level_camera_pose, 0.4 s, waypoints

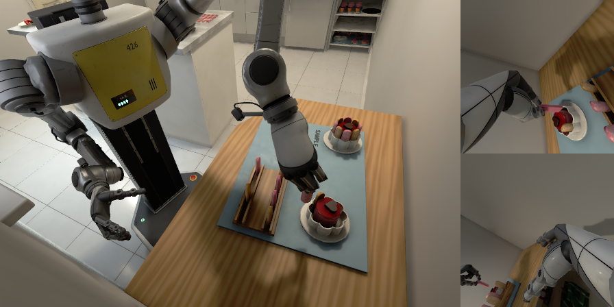R -310 514 310, 99 -4 -12, -11 6 -99, 104, tips 9 -10 133, 25 112 135, 7 113 135, -11 113 131. L 127 392 280, 50 86 -2, 3 1 100, 0, tips 17 -41 135, 17 -63 136, 7 -48 74, -11 -45 66. Base. Camera 1420, -7 72 69, 100 9 0
R423629328599496488489506401104t500500500i500500500m500500500r500500500 L532598320550586498503501600000t500500500i500500500m500500500r500500500 B500500500

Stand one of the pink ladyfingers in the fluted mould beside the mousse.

L544598318547586520459501591000t501494498i501506498
